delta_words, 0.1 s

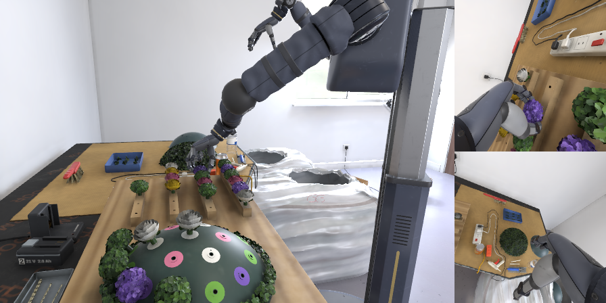R 160 -132 1440, 0 100 0, -93 0 37, 96, tips 15 -12 123, 21 106 124, 4 106 125, -13 107 122, -28 104 102. L -99 338 1070, -10 93 -34, 96 0 -28, 45, tips 15 -14 125, 24 -74 126, 6 -74 126, -10 -40 66, -21 -39 60. Base. Camera 471, 0 24 97, 100 -1 0

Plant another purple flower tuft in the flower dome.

R right 0 L right 0 close 15t500494499i500501500m500502499r500500500l500500499
